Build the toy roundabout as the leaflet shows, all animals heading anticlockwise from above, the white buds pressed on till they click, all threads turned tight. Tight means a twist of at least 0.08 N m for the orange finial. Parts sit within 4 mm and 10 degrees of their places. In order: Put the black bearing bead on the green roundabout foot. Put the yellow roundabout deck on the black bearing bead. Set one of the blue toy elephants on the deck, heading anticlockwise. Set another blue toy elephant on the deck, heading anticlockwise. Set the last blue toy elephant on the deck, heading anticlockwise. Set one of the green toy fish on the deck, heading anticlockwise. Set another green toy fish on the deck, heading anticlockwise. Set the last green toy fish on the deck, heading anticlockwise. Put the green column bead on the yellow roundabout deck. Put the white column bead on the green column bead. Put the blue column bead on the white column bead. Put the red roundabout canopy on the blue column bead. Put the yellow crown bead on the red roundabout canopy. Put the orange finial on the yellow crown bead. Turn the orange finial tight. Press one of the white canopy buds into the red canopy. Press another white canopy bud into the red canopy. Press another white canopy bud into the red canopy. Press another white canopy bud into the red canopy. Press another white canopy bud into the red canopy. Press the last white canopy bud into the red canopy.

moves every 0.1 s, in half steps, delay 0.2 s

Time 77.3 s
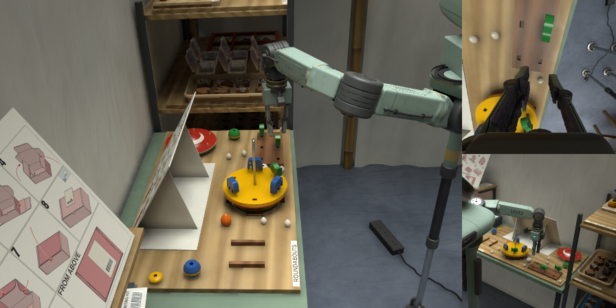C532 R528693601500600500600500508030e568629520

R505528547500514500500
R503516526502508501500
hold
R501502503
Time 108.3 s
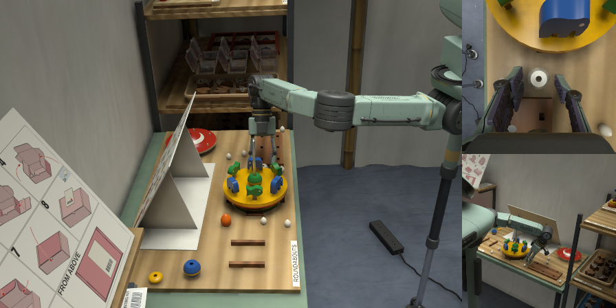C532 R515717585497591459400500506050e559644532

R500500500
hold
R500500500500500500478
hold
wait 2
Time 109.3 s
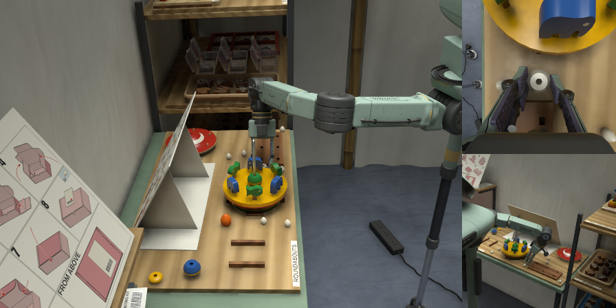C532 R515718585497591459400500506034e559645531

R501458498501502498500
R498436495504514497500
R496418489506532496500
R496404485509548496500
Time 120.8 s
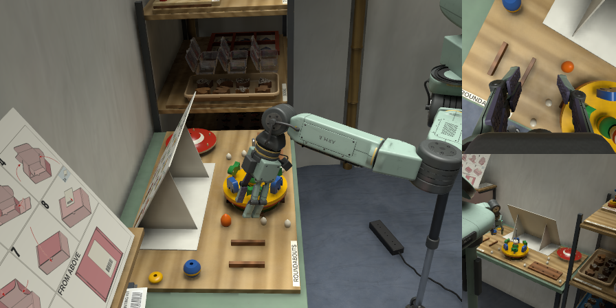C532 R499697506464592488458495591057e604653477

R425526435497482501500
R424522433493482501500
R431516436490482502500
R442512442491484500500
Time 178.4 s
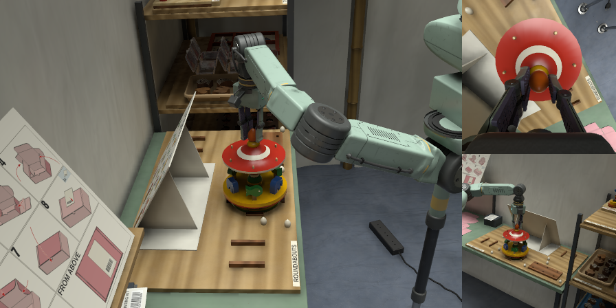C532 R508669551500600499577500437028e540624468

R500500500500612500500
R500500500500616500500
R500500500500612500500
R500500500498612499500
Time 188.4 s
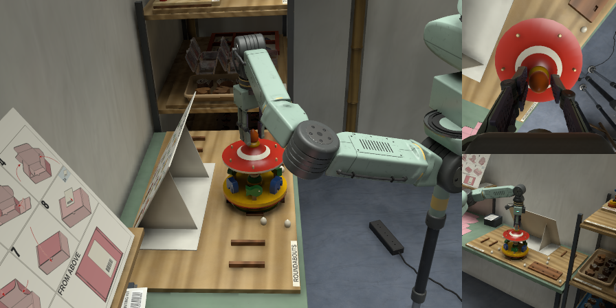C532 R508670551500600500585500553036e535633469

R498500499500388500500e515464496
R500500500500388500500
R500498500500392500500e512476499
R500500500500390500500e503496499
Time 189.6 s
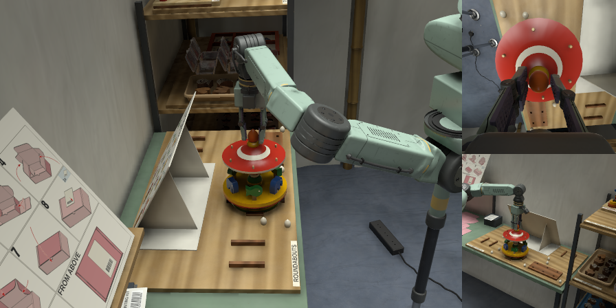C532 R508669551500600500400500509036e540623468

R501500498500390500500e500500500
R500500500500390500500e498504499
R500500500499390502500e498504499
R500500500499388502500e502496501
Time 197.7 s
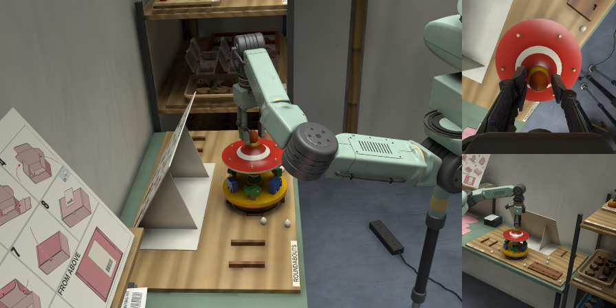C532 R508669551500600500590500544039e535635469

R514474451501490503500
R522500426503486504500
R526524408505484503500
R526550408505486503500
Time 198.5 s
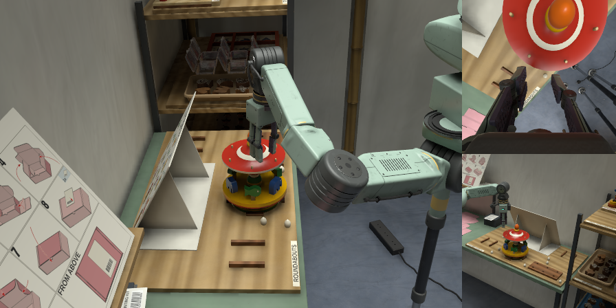C532 R515671527495600504583502556039e546638443

R493602474517476511500
R492600489515480510500
R491594500512490508500
R492570507508496506500
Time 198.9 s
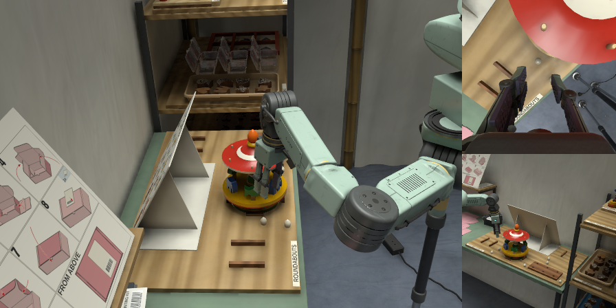C532 R516693518487598512576502565039e556650428

R496544507505496503500
R498520504502498501500
hold
R500500500
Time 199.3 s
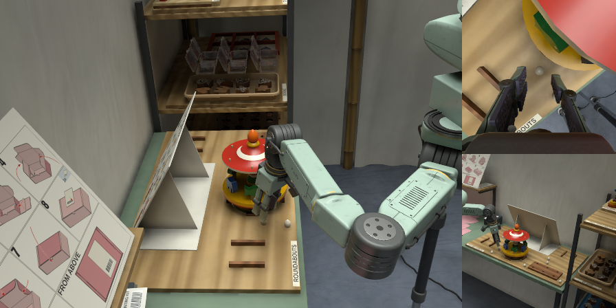C532 R514709519482597518572500570039e559660424

hold
R500500500500500500493
hold
hold
hold
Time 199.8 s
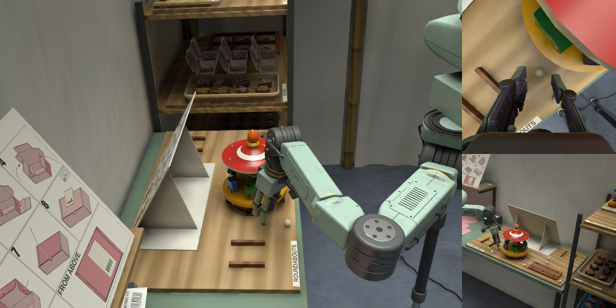C532 R514710519482597518572500570038e559661424

R500502500
R499512502
R496524504
R495530506
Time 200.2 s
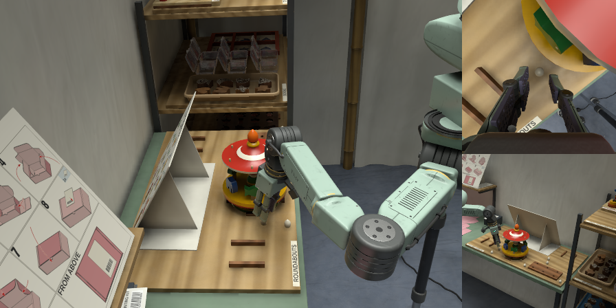C532 R514710519482597518572500570032e559661424

R495530506
R496524504502500501500
R496520504
R499512502
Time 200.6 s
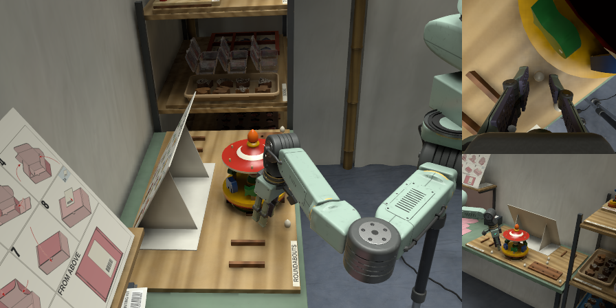C532 R513716520482597518572500570032e558663425

hold
hold
R500500500500500500477
hold
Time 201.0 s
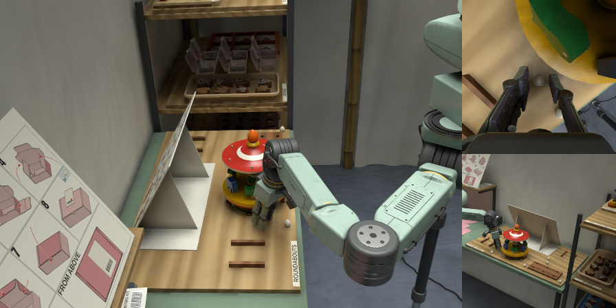C532 R513719521482597519572500570032e558665425

hold
hold
hold
hold
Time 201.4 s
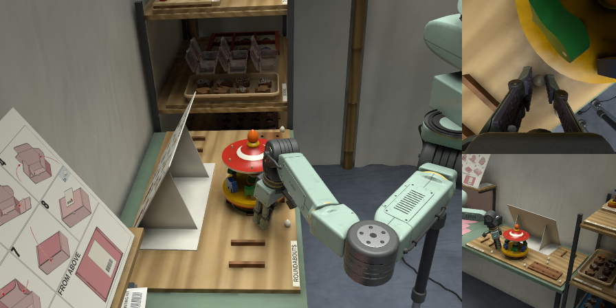C532 R513719521482597519572500570017e558665425

R500498500
R500482500
R500462500
R508444497
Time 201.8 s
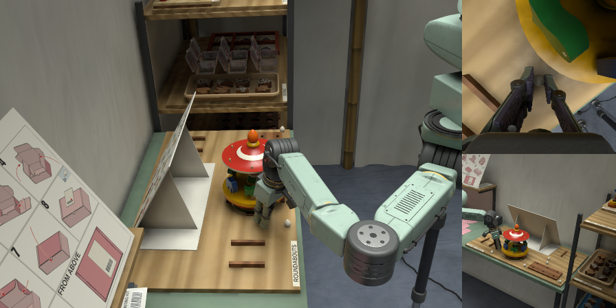C532 R513718521482597519572500570016e558665425

R518430496
R530418495e506468496
R537406494500502500500e512458495
R538404496e510452498
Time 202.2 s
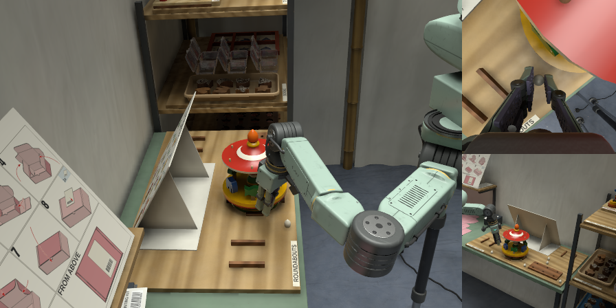C532 R516705520481596519572500570016e559659425

R538402504499502497500
R530412529499502497500
R520428557
R505454579500502500500
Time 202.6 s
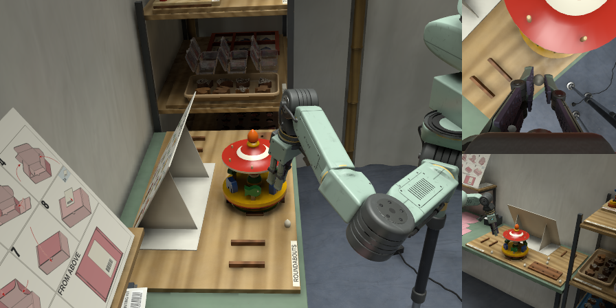C532 R524684520482597519572500569016e561649424

R492484583
R487500565502502501500
R491502540
R495502518
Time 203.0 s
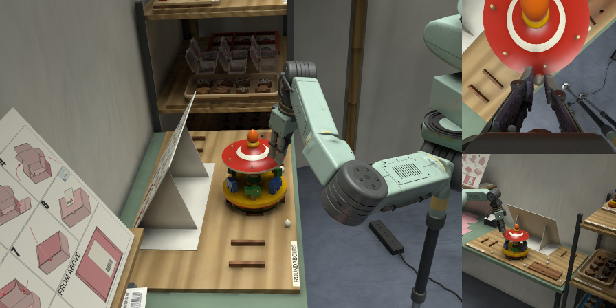C532 R524676536482597518573501568016e551639437

hold
hold
hold
R500502500
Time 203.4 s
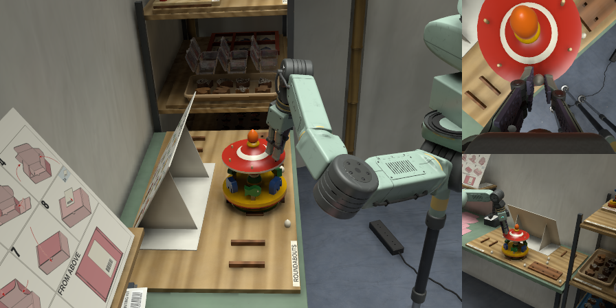C532 R523676540482596519574500568016e548638441

R500506500
R500510500
R500512500
R500512500
R500512500
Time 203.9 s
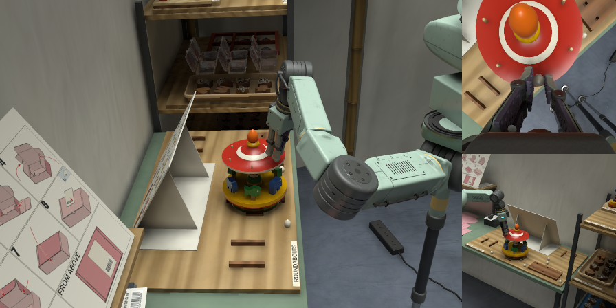C532 R523677540482596519574500568016e548638441

R500508500
hold
hold
hold
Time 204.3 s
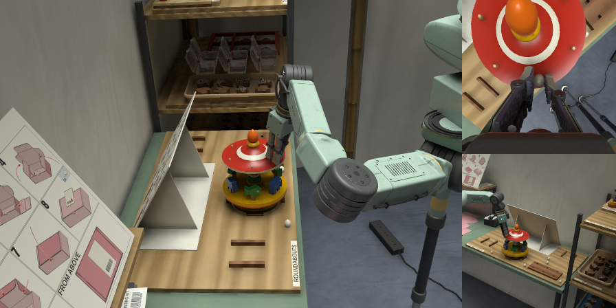C532 R523680540482596519574500568016e548640441

R500504500
R500510500
R500514500
R501514498
R499514497
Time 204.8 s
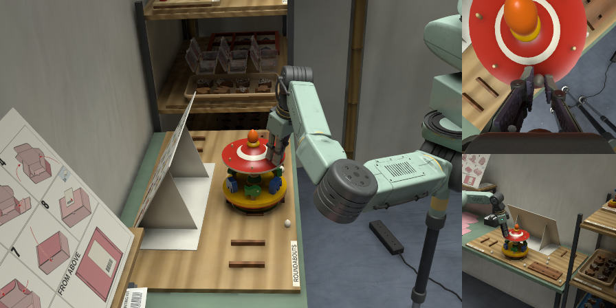C532 R523680540482596519574500568016e548640441

hold
hold
R500502500
R500492500
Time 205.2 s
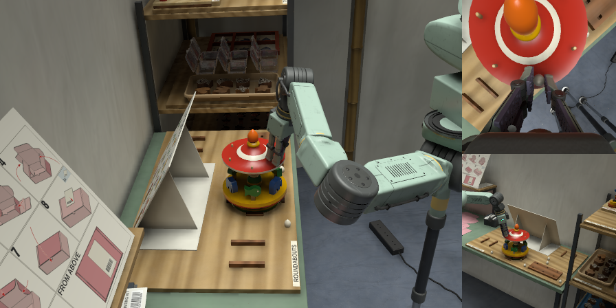C532 R523681540481596520574500568016e548641440

R500490500
hold
R500498500500500500500
hold
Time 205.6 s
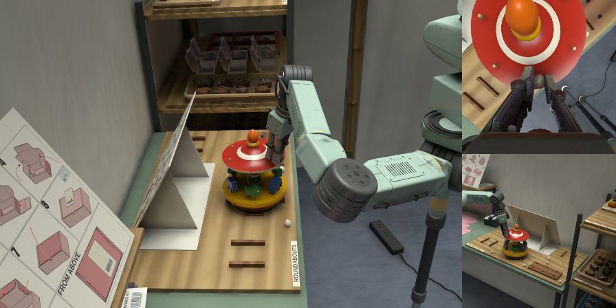C532 R523680540482597519574500568016e548640441

R500498500500500500516
hold
hold
hold
hold
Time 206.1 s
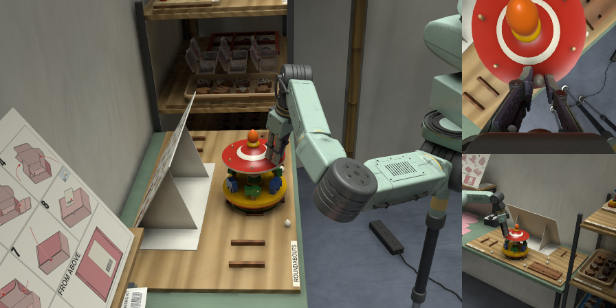C532 R523679540482597519574500568022e548639441

hold
R503498499
R505480494
R512464486501498498500
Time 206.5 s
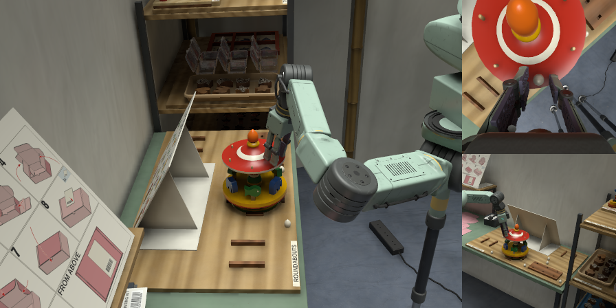C532 R523679540482597519574500568032e548639441

R528464467498484490500
R540476446496468480500
R537508440496456473500
R524544443491446469500
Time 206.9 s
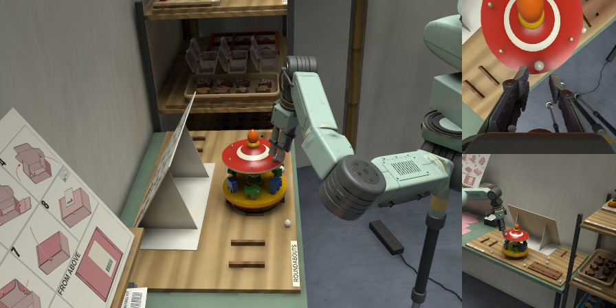C532 R528673535485597517568497573032e550637439

R508576453488446470500
R492594462488454474500
R483602471488458479500
R478600478488460480500
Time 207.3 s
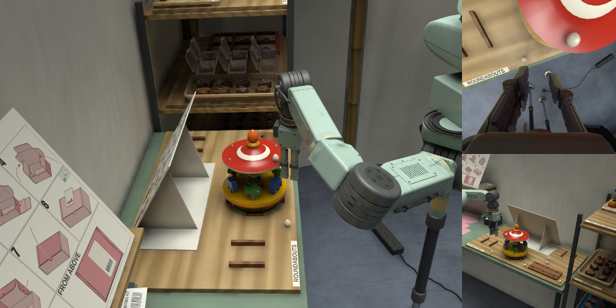C532 R532684523502600509534491594032e556637433

R480590481488462485500e487518509
R483574485488468487500
R489548490491478491500
R494528495496488496500
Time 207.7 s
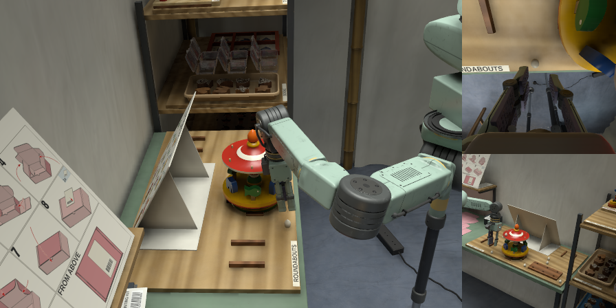C532 R527705518514599502504497600032e553643433

R497510496498496499500
hold
R500500500
hold
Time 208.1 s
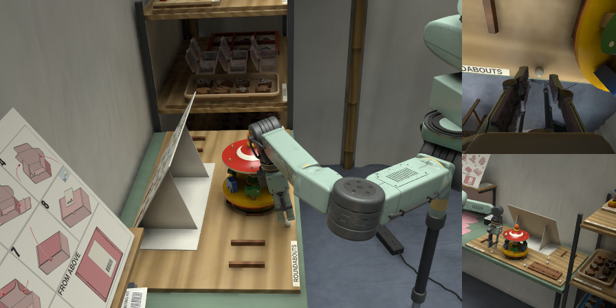C532 R526710517518598500496500600032e551645434

R502504501
R504518502
R506536501501500503500
R506540501
R507532499
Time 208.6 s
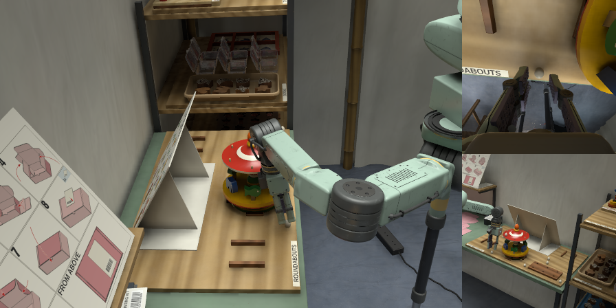C532 R527713517518598500496500600032e551646434

R504518500
hold
hold
hold
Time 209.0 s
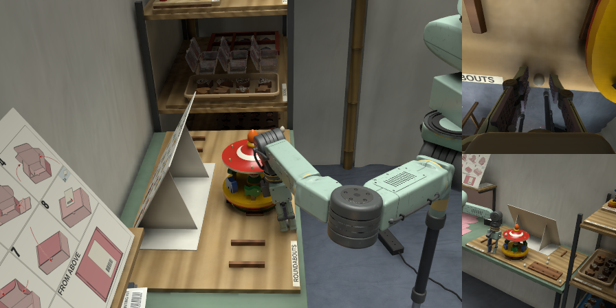C532 R528719517517599501496500600032e551649433

R500500500500500500477
hold
hold
hold
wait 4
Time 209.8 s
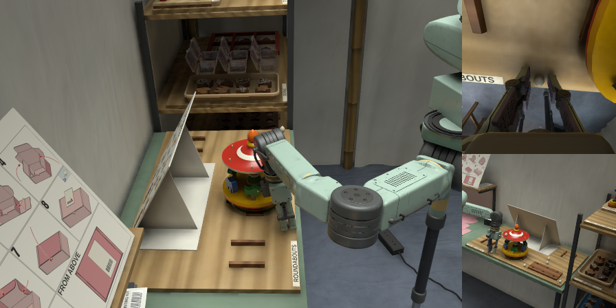C532 R528719517517599501496500600023e551649433

hold
hold
R500488500500500500493
R500470500
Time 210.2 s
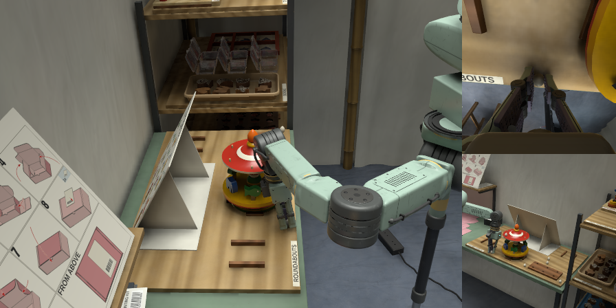C532 R528719517517599501496500600016e551649433

R494452499500494500500
R486438497500482500500
R474426494499470502500
R463414493499458502500
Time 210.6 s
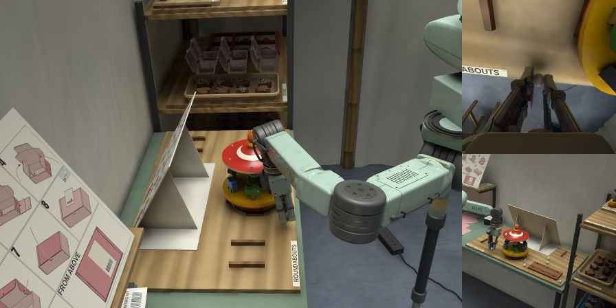C532 R527711517516599501493500600015e552646433

R456408494499452502500
R453404495499450502500
R452408507502444501500
R451418527502438501500e492462530
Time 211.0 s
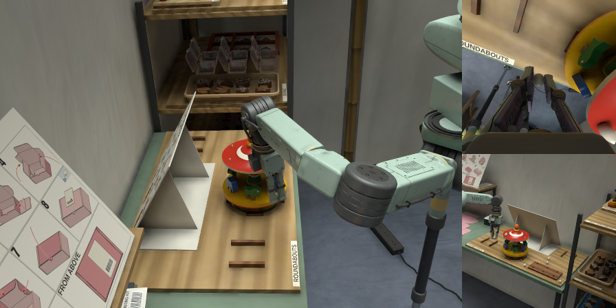C532 R519692516514599506461500592015e555637433

R454438551501434498500e475478541
R462468571501438498500e461502547
R473492567503452499500e461516541
R484502550502468501500e475512528
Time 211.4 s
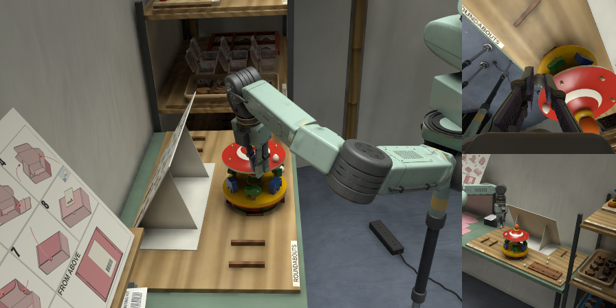C532 R509676523511599512424500565015e553629440

R494504526502484501500e490500515
R499502511e497500505
hold
hold
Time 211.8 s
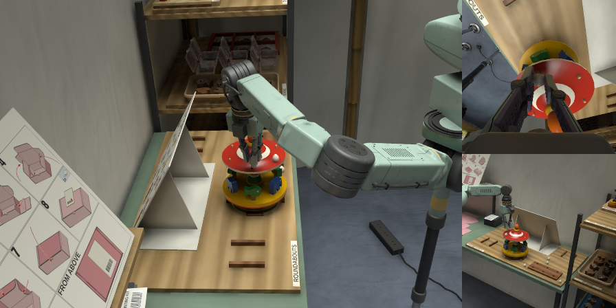C532 R506676532508599515412500548015e547630447

hold
R498504499
R498510499
R498512499
R498512499
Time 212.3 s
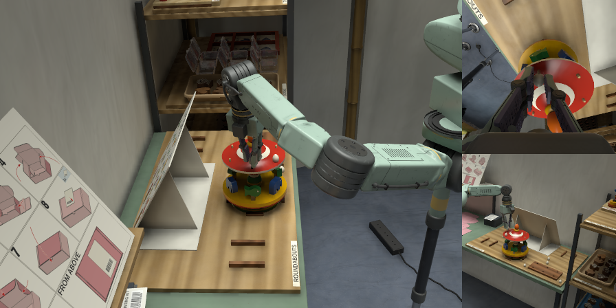C532 R505676532508599515412499548015e547631447

R500512500
R500512500
R500508500
hold
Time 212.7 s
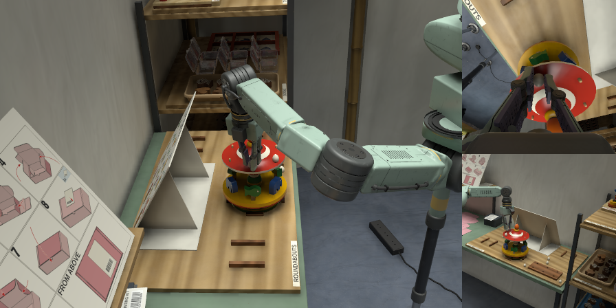C532 R505679532508599515413499548015e547632446

hold
R500506500
R500510500
R501514498
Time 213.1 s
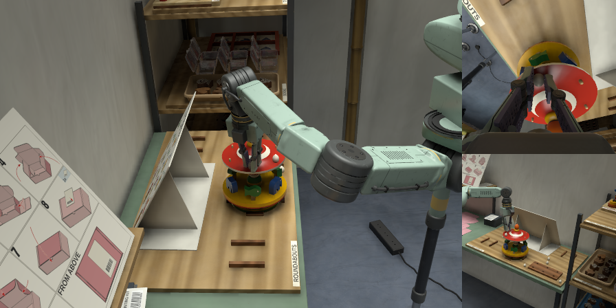C532 R505680532508599515412499548015e547632446

R501516498
hold
hold
R498514499
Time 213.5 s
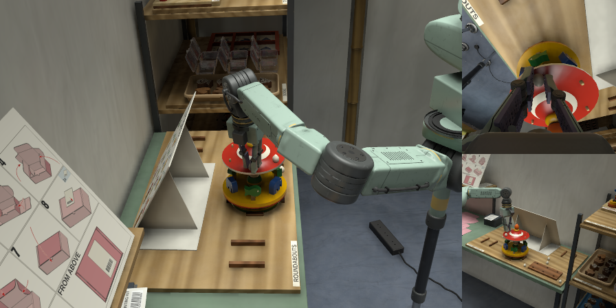C532 R505681532507598516412499548016e547633446

hold
hold
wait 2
R501500498
R501490498
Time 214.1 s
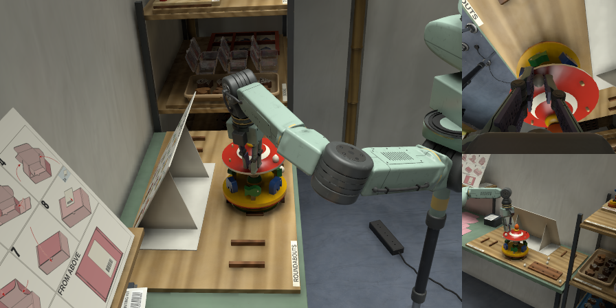C532 R505681532507598516413499548015e546633446

R501490498
R500494500
hold
hold
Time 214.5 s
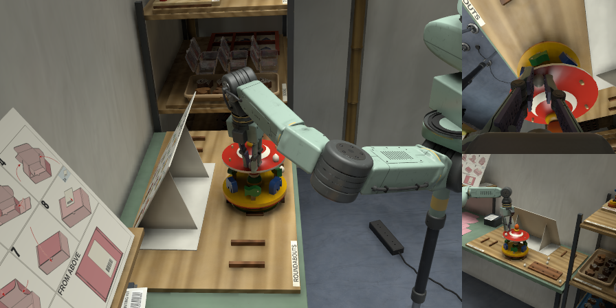C532 R505680532508599515412499548016e547632446

hold
hold
R501498498500500500516
hold
hold
